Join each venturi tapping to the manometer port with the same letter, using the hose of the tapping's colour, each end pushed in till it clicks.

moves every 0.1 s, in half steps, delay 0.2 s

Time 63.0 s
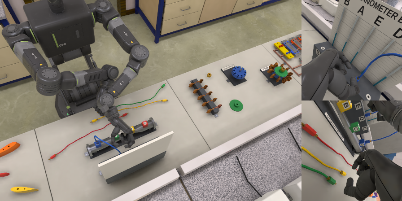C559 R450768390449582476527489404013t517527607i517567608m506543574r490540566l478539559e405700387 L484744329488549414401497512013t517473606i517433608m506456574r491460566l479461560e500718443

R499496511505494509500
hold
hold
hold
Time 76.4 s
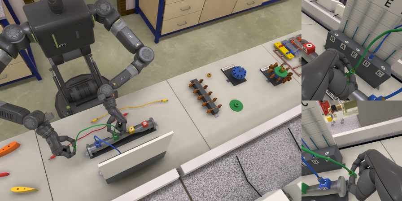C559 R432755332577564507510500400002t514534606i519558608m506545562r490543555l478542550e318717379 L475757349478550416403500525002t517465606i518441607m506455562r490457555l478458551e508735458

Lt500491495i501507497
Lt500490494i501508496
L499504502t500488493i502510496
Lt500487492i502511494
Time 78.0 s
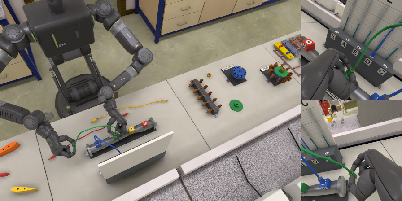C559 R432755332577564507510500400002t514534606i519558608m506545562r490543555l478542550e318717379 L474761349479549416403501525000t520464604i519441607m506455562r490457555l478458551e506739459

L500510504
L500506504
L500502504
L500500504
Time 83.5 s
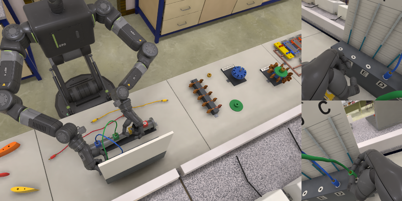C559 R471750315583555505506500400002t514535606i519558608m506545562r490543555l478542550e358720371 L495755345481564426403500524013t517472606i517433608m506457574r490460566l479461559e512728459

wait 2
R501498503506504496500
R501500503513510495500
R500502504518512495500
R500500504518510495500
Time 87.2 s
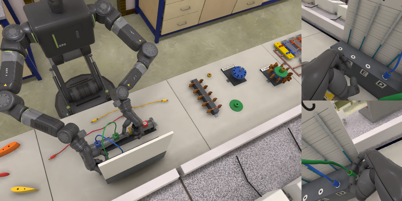C559 R471752315586552504498512401004t514534605i519559609m506545562r490543555l478542550e359722372 L495755345481564426403500524013t517472606i517433608m506457574r490460566l479461559e512728459

Rt500501499
R498494504
R498488504t500502500
R499484502m500500501
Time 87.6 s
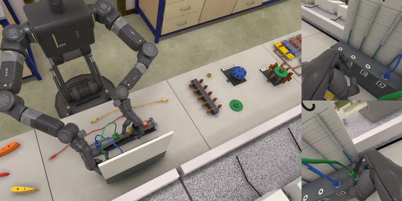C559 R471752315586551504498512401011t513529606i519564609m506545562r490543555l478542550e359722372 L495754345481564426403500524013t517472606i517433608m506457574r490460566l479461559e512728459

R501482503t504502501i499496499m500498512r500498511l501497509
R501486503t504504500i499494499
R501488503t503504500
R499492502t501503500
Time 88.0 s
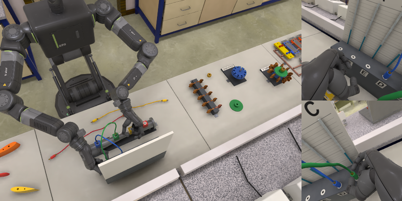C559 R471750316586551504498512401007t515531606i518562608m506543569r490541561l479540555e359721371 L495755345481564426403500524013t517472606i517433608m506457574r490460566l479461559e512728459

Rt500502500
Rt500502500
Rt501500499i501497499r500500499
Rt501500500i500499500r500499500
Ri500499499
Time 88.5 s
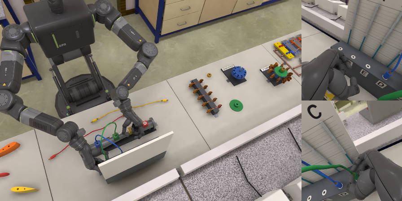C559 R471749316586551504498512401000t518535606i519557607m506543574r490541566l479539559e359720371 L495755345481564426403500524013t517472606i517433608m506457574r490460566l479461559e512728459

Rt500504498i500496498m500500498r500500498l500500498
Rt499500500i500499500m500501500r499500500l500500501
Rt500502499i500498499m500500499r500500499l500500499
Rt500502499m500500497r500500497l500501498
Rt500502499r500500497l501500497
R499502502i500499500m500500497r500500497l501501497
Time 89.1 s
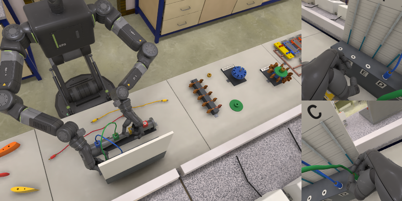C559 R471749316586551504498512401000t518536606i519555607m507544573r490540565l479539559e359720371 L495755345481564426403500524013t517472606i517433608m506457574r490460566l479461559e512728459

R499508502t500501500m500500497r500501498
R497514501
R497520501r500501499l500500499
R497526501
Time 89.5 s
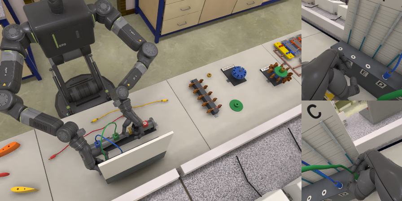C559 R471749315586551504498512401000t518537605i519555607m507544569r490540562l479540555e359720371 L495755345481564426403500524013t517472606i517433608m506457574r490460566l479461559e512728459

R498532504
R496536503m500500501l500500501
R496538503
R496536503t500502500i500499501
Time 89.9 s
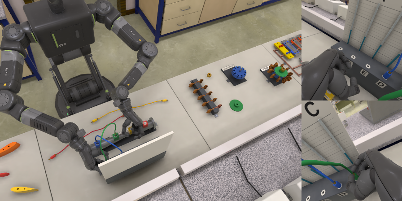C559 R472751315586551504498511401000t518536605i519555606m507543568r490541561l479540555e359722372 L495754345481564426403500524013t517472606i517433608m506457574r490460566l479461559e512728459

R496536503m500501499r500500499l500500499
R496530503t500503500i500498501m500501498r500501498
R496520503m500500497l500501498
R497510505m500500498r500501498
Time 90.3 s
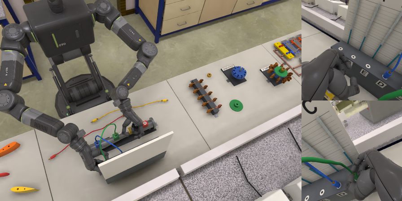C559 R472751315587550504498511401000t519536605i520554605m507544569r490541561l478540555e360722372 L494754346481564426403500524013t517472606i517433608m506457574r490460566l479461559e512728459

R497504505m500500498
R497502505
R498502504t500502499i500499500
R498502504i500499500m500500501r500500501
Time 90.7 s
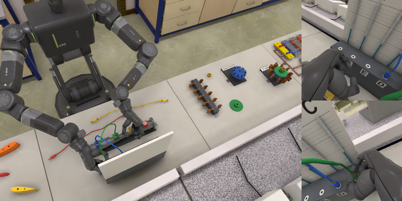C559 R471751315586551504498512401000t518536605i519554606m507544566r490542558l478541553e359722372 L495755345481564426403500524013t517472606i517433608m506457574r490460566l479461559e512728459

Rt500501500m500500502r500499502l501499501
Ri500500501m500500503r500499503l501499502
Rm500500503
Rt499499500i499503501m500499503r500500502l500500502
R501500503t499494502i498508501m500499505r500499503l500499502
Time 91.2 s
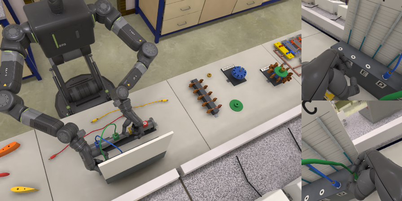C559 R471751315586551504498512401000t518536606i519555607m507544568r490541561l479540555e359721372 L495754345481564426403500524013t517472606i517433608m506457574r490460566l479461559e512728459

Rt499494499i498511501m499500505r500499505l500498503
R499500502t500493501i499511501m500500503r500499503
Rt500495500i499506500m500500502r499500502l500500502
R496494503i500502500m500500501
R496492503r500500501
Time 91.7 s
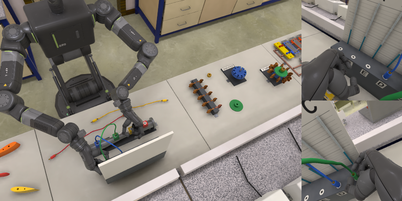C559 R471752315586551504498512401010t517530606i518565608m506543573r491540565l479538558e359722372 L495755345481564426403500524013t517472606i517433608m506457574r490460566l479461559e512728459

R495492502
R488490501
R479488501
R473484501
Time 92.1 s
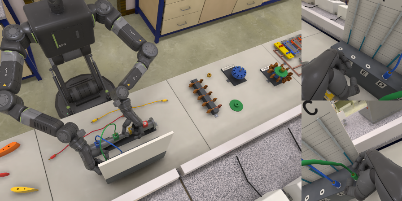C559 R471751315586551504498512401014t517527607i518567608m506543574r490540566l478539559e359721372 L495754345481564426403500524013t517472606i517433608m506457574r490460566l479461559e512728459

R469482501t500503500i500497500 L498496504t500498500i500503500
R463480503498498504500t500503499i500497499r500500499 L500490515504502497500i500502499
R455480506497496507500t500502500i500498500r499500500 L501484527507504494500i500502500
R451482510493494519500t500502499i500497499 L499480535513508486500t500498499i500502499
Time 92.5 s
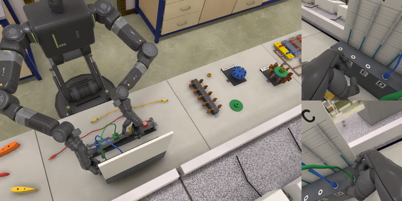C559 R466748315586551504498512401013t517527607i518567608m506543574r490540566l478539559e354720371 L495754345481564426403500524012t517472606i517434608m506457574r490460566l479461559e512728459

R448486513488490530500t501505498i501495498m500500497r500500497l501501498 L495484535521512479500t500495498i501505498m500500497r500500497l500500498e517466506
R447490515487488538500t500499500i500499500m500501500r501500500l501500500 L491486533526516477500t500501500i500501500m500499500r499500500l500500501
R444494516487486538500t500498501i500502501m500500501 L492492532529518476500t500502501i500499501m500500501r500500501l500500501
R441496519487486538500r500500502 L489496533527518475500
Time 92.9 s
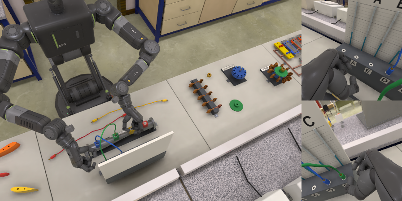C559 R456745317577563505501506400006t518532605i518562606m506543573r490540565l479539558e344713370 L494752352484573434405507531006t518468605i518438606m506457573r490460564l479461558e516722461

R436500523485488537500l500500501 L486496535527518475500
R434502524485488537500 L483498536527516475500
R431504525487488538500 L483500536527516475500
R429506524487488538500 L483504536527516475500e500472491
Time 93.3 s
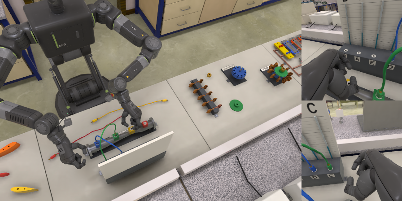C559 R445746320561579504508499400010t518529606i518564608m506543574r490540566l479539559e339708371 L492752358489585448410514542009t518471606i518436608m506457574r490460566l479461560e517718461

R428510526487488538500 L482506538527516475500e500472491
R427514528487488538500e462476511 L480506537527516475500e496474489
R427514530487486538500 L479508536529518476500
R427514530485486537500 L479508536529518476500
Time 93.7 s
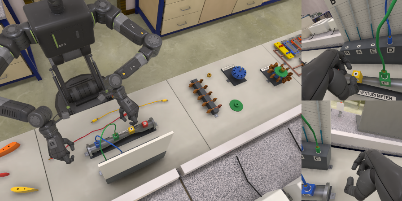C559 R430748324539592500517493402010t517529606i518565608m506543574r490540566l479539560e331704372 L490753366500594465419520555009t518471606i518436608m506457574r490460566l479461560e518713460

R427518530487488538500 L480512537527516475500
R429520529487488538500 L479514535526516477500
R432520528487488538500 L479514535526516477500
R436522528485488537500 L480514533527516475500
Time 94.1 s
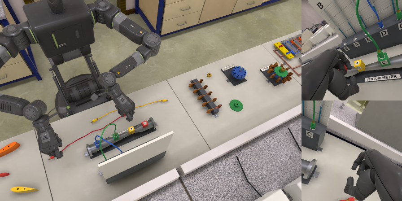C559 R415752329515599493527489404010t517529606i518565608m506543574r490540566l479539560e323700375 L486755373513598482429522567009t518471606i518436608m506457574r490460566l479461560e516710457

R439522527485488537500 L481516531527516475500e482484476
R443522527487488538500 L482518529527516475500e481484475
R447524524487488538500 L483518527527516475500
R454526523487488538500 L484520526527516475500
